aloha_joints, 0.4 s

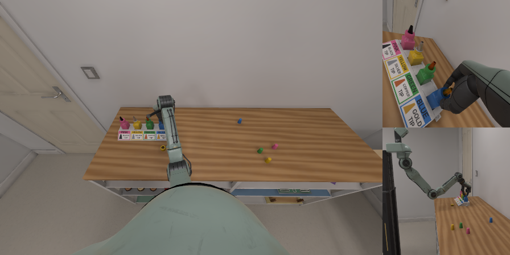R joints -19 32 94 10 -90 -12, 688 262 117, 0 1 -100, 83 56 0, 15, tips 14 31 148, 21 78 150, 8 52 82, -13 49 74. Torso joints 663. Base. Head 5 50. Camera 107 7 758, 64 5 -77, 8 -100 0
[-0.326, 0.564, 1.642, 0.168, -1.577, -0.215, 0.13, 0.014, 0.031, 0.148, 0.021, 0.078, 0.150, 0.008, 0.052, 0.082, -0.013, 0.049, 0.074, 0.663, 0.000, 0.000, 0.000, 0.080, 0.879]

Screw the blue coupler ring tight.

[-0.369, 0.550, 1.671, 0.023, -1.576, -0.023, 0.00, 0.025, 0.053, 0.143, 0.023, 0.059, 0.144, 0.008, 0.053, 0.076, -0.013, 0.050, 0.069, 0.663, 0.000, 0.000, 0.000, 0.082, 0.880]
